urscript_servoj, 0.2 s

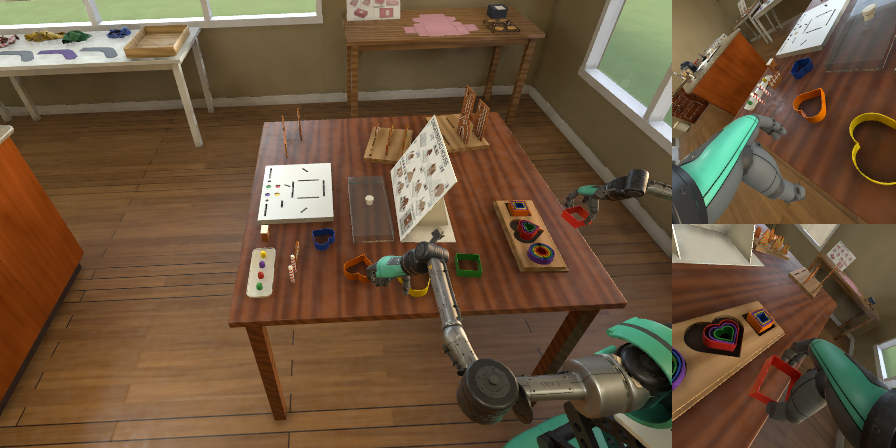R joints 92 62 -73 108 60 -74 51, 588 -246 106, 0 2 -100, 100 -7 0, 61, tips 15 8 124, 24 83 125, 6 84 125, -10 43 55, -22 42 51. L joints 103 79 -86 98 60 -73 58, 571 470 111, 0 0 -100, -81 -59 0, 83, tips 15 2 124, 24 -96 126, 6 -96 125, -10 -40 66, -21 -39 59. Torso joints 167. Base. Camera -67 870 1033, 69 -26 -68, -38 -92 -3
servoj([1.6055, 1.0813, -1.2739, 1.8891, 1.0451, -1.2850, 0.8979]) # right
rq_move(94) # right
set_thumb([0.015, 0.008, 0.124]) # right
set_index([0.024, 0.083, 0.125]) # right
set_middle([0.006, 0.084, 0.125]) # right
set_ring([-0.010, 0.043, 0.055]) # right
set_little([-0.022, 0.042, 0.051]) # right
servoj([1.7976, 1.3774, -1.4957, 1.7093, 1.0404, -1.2798, 1.0208]) # left
rq_move(35) # left
set_thumb([0.015, 0.002, 0.124]) # left
set_index([0.024, -0.096, 0.126]) # left
set_middle([0.006, -0.096, 0.125]) # left
set_ring([-0.010, -0.040, 0.066]) # left
set_little([-0.021, -0.039, 0.059]) # left
set_torso([0.167])
set_base([0.000, 0.000, 0.0000])

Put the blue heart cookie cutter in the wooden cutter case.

servoj([1.6053, 1.0797, -1.2741, 1.8851, 1.0462, -1.2845, 0.8953]) # right
rq_move(133) # right
set_thumb([0.016, 0.020, 0.124]) # right
set_index([0.024, 0.077, 0.125]) # right
set_middle([0.007, 0.078, 0.125]) # right
set_ring([-0.010, 0.042, 0.056]) # right
servoj([1.7977, 1.3736, -1.4958, 1.7058, 1.0411, -1.2815, 1.0202]) # left
rq_move(34) # left
set_thumb([0.015, 0.003, 0.124]) # left
set_index([0.023, -0.096, 0.125]) # left
set_little([-0.021, -0.040, 0.059]) # left
set_base([0.023, 0.036, -0.0494])
